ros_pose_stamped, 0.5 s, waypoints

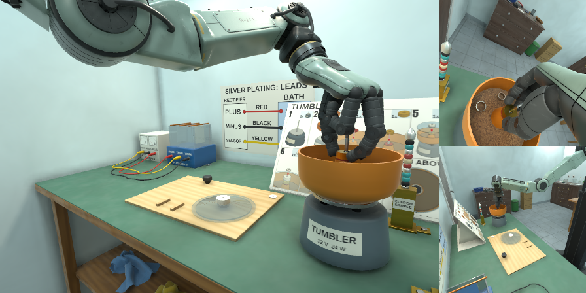R 752 -147 186, 0 -1 -100, -14 -99 0, 22, tips 18 35 149, 31 75 150, 7 76 150, -14 52 67. Camera 334 -336 272, 59 79 -18, 79 -61 -4
pose: {position: {x: 0.7516, y: -0.1466, z: 0.1860}, orientation: {x: 0.998, y: -0.068, z: 0.002, w: 0.003}}
gripper: {position: 0.0217}
thumb: {thumb_x: 0.0180, thumb_y: 0.0347, thumb_z: 0.1485}
index: {index_x: 0.0314, index_y: 0.0753, index_z: 0.1498}
middle: {middle_x: 0.0074, middle_y: 0.0756, middle_z: 0.1498}
ring: {ring_x: -0.0136, ring_y: 0.0518, ring_z: 0.0673}

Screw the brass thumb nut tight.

pose: {position: {x: 0.7519, y: -0.1470, z: 0.1860}, orientation: {x: 0.998, y: 0.059, z: 0.001, w: 0.002}}
gripper: {position: 0.0304}
thumb: {thumb_x: 0.0183, thumb_y: 0.0291, thumb_z: 0.1487}
index: {index_x: 0.0309, index_y: 0.0812, index_z: 0.1501}
middle: {middle_x: 0.0074, middle_y: 0.0807, middle_z: 0.1499}
ring: {ring_x: -0.0136, ring_y: 0.0513, ring_z: 0.0688}
